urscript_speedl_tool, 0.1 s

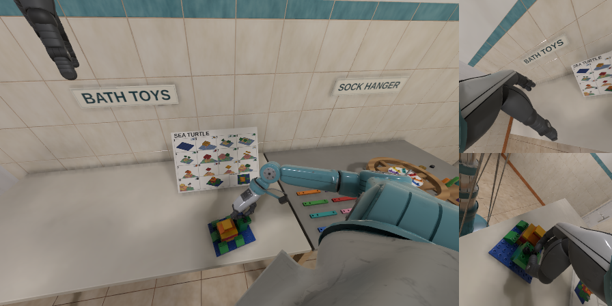R 52 569 321, 1 100 0, -93 0 -36, 4, tips 18 33 106, 18 59 108, 7 45 63. L -246 37 266, 0 100 0, 63 0 -77, 96, tips 15 12 123, 21 -106 124, 4 -106 125. Base. Camera 635, 0 62 79, 100 0 0

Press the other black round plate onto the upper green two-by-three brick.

speedl(in_tool([0.004, -0.010, -0.020, 0.00, 0.00, 0.00]), a=5) # right
rq_move(254) # right
set_thumb([0.000, 0.000, 0.000]) # right
set_index([0.000, 0.000, 0.000]) # right
set_middle([0.000, 0.000, 0.000]) # right
speedl(in_tool([0.000, 0.000, 0.000, 0.00, 0.00, 0.00]), a=5) # left
rq_move(0) # left
set_thumb([0.000, 0.000, 0.000]) # left
set_index([0.000, 0.000, 0.000]) # left
set_middle([0.000, 0.000, 0.000]) # left
set_base([0.000, 0.000, 0.00])
